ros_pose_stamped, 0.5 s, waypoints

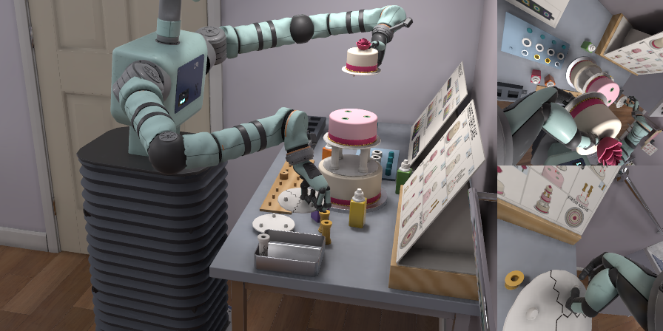R 544 -306 134, -11 7 -99, 83 -54 -13, 11, tips 15 23 91, 15 54 92, 5 38 53. L 566 252 366, -27 -96 5, 1 5 100, 54, tips 13 -8 104, 18 -75 107, 3 -75 105. Base. Camera 838 -1638 813, -30 87 -39, 95 32 0
right_pose: {position: {x: 0.5442, y: -0.3061, z: 0.1337}, orientation: {x: -0.878, y: -0.474, z: 0.030, w: 0.057}}
right_gripper: {position: 0.0106}
right_thumb: {thumb_x: 0.0147, thumb_y: 0.0228, thumb_z: 0.0906}
right_index: {index_x: 0.0145, index_y: 0.0543, index_z: 0.0919}
right_middle: {middle_x: 0.0054, middle_y: 0.0377, middle_z: 0.0529}
left_pose: {position: {x: 0.5662, y: 0.2524, z: 0.3661}, orientation: {x: 0.681, y: -0.096, z: -0.100, w: 0.719}}
left_gripper: {position: 0.0544}
left_thumb: {thumb_x: 0.0128, thumb_y: -0.0082, thumb_z: 0.1044}
left_index: {index_x: 0.0179, index_y: -0.0753, index_z: 0.1066}
left_middle: {middle_x: 0.0032, middle_y: -0.0750, middle_z: 0.1053}
base: {forward: 0.0000, left: 0.0000, turn_left: 0.000}

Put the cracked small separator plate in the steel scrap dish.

right_pose: {position: {x: 0.5330, y: -0.3543, z: 0.1023}, orientation: {x: -0.906, y: -0.417, z: 0.030, w: 0.059}}
right_gripper: {position: 0.0000}
right_thumb: {thumb_x: 0.0145, thumb_y: 0.0270, thumb_z: 0.0884}
right_index: {index_x: 0.0157, index_y: 0.0474, index_z: 0.0888}
right_middle: {middle_x: 0.0054, middle_y: 0.0377, middle_z: 0.0528}
left_pose: {position: {x: 0.5658, y: 0.2519, z: 0.3668}, orientation: {x: 0.680, y: -0.096, z: -0.100, w: 0.720}}
left_gripper: {position: 0.0398}
left_thumb: {thumb_x: 0.0137, thumb_y: -0.0351, thumb_z: 0.0994}
left_index: {index_x: 0.0178, index_y: -0.0598, index_z: 0.1063}
left_middle: {middle_x: 0.0042, middle_y: -0.0609, middle_z: 0.1034}
